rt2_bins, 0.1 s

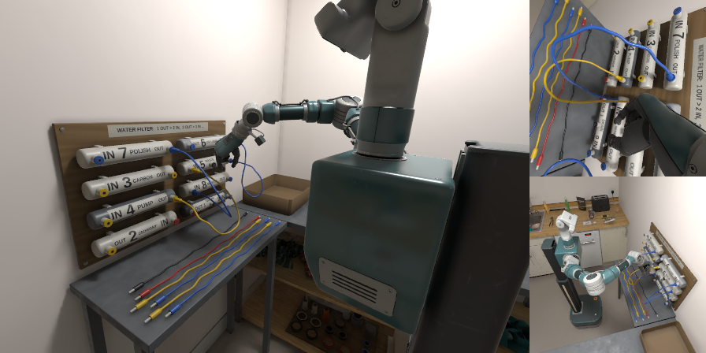R 609 -210 294, 36 -44 -82, 45 85 -26, 12, tips 15 28 124, 15 66 125, 7 43 74, -10 40 66, -22 39 59. Base. Camera -33 411 505, 58 -77 -27, -79 -61 5

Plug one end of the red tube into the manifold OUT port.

0 128 120 114 127 123 114 223 128 128 128 128 128 128 128 128 128 128 128 128 128 128 128 128 128 128
